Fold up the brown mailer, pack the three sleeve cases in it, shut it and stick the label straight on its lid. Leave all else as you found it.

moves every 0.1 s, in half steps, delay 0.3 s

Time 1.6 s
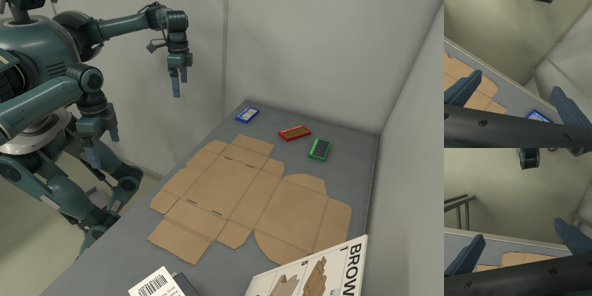C537 R424620399500600499510501599110e380575339 L468605473500600500510500600110e440561542

hold
B503498498
B509493492
B518486485
B527479478
B534474472
B539470467
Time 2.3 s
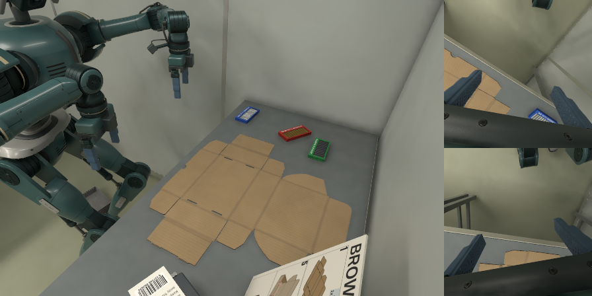C537 R425619396500600499512501599110e380575338 L470605469500600500511500599110e442561539

B543466463
B544465462
B544465463
B542467465
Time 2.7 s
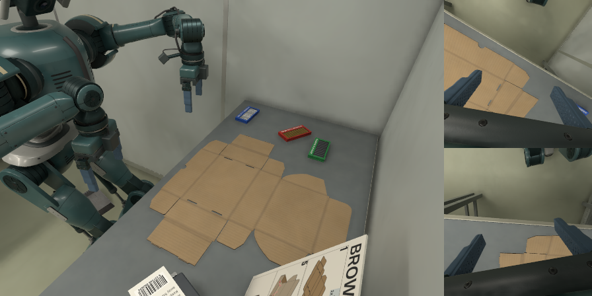C537 R431619379500600499519501598110e382575323 L482605448500600500519500598110e460561519

B538470468
B532475473
B525481479
B516488485
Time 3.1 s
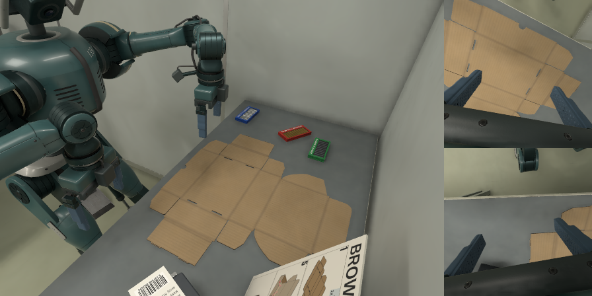C537 R438620349500600500531500595110e382575302 L497605411500600500531500595110e483561488

B508494493
hold
hold
hold
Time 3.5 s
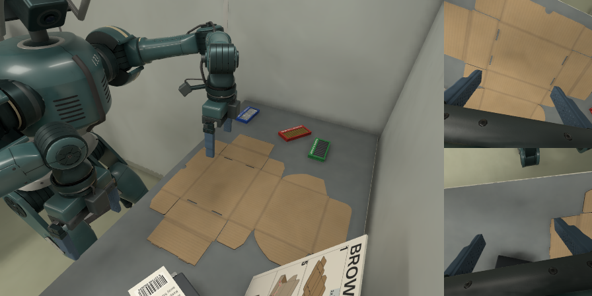C537 R440620335500600500537500593110e381575290 L502605394500600500537500593110e494561468

hold
R511510519498502496460 L504518534498502496460
R521518537497504491460 L509534570495504492460
R526522545495504490460 L511540586495504490460
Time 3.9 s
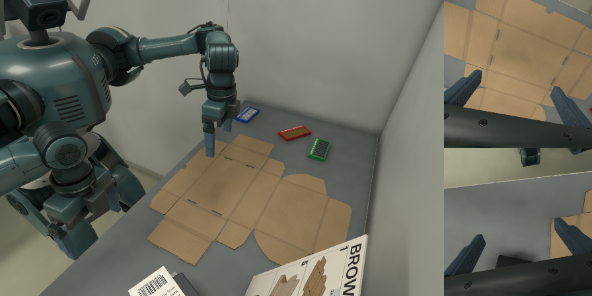C537 R440619335500600499537501593110e381575290 L502605394500600500536500593110e494561468

R527522543495504490460 L511538583495504490460
R526522541495504490460 L510540580495504490460
R527522543497504491460 L511540583495504490460
R526522545497502491460 L511540583497504491460
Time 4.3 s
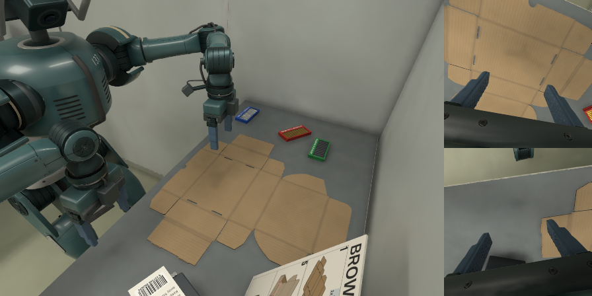C537 R445623343506600496539501592083e388576290 L504612409507600497539500592083e495565482

R525522542495504490460 L512540581497504491460
R526522541495504490460 L509540582497504491460
R525522542497504491460 L509538582495504490460
R525526542498504489466e550512525 L510538580495504490466
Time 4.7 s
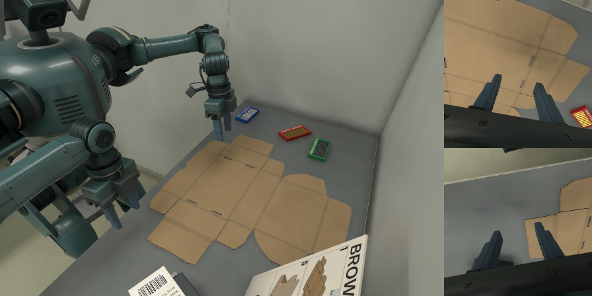C537 R450628352513599492542501591047e400578293 L506621427514599493542501591047e490570502

R523530538496504488500e548510526 L512540581497502491500
R519534529495502490500e539520525 L511544579497502491500
R516540522497502491500e527526520 L510550573495504490500
R509546515498504489500 L506564549495504490500
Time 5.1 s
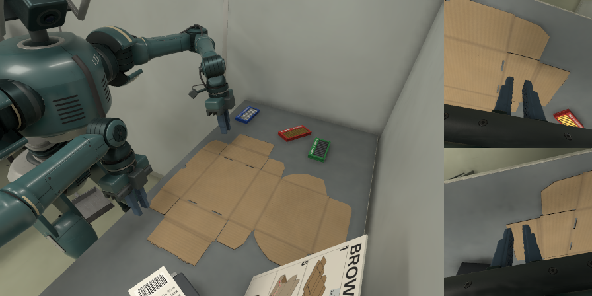C537 R456634361521597488545501589011e412581298 L508630445522597488545501589011e479575522

R505548510498504489500 L503576528497504491500
R503540507497502493500 L502560511
R502530501 L501538503
R500518500 L500518500
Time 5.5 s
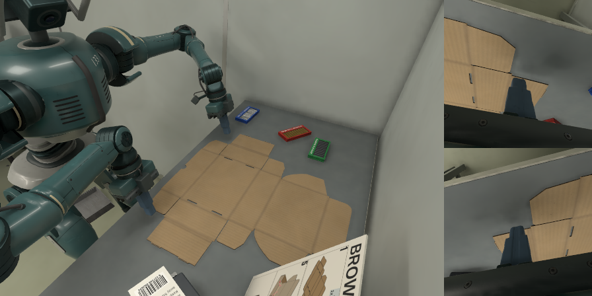C537 R459643366528595485547500588000e419586303 L510643458528595484547500588000e466579535

hold
hold
R509504508 L495506490
R517504518 L491504480
